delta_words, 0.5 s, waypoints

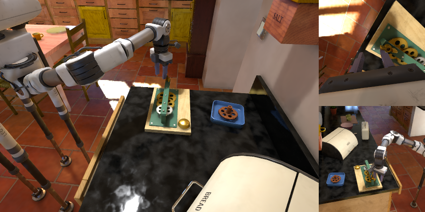R 7 441 758, 0 100 0, 62 0 -78, 46. Base. Camera 546, 0 65 76, 100 0 0

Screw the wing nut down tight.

R right 45 near 4 cw 11 close 1 B500500500
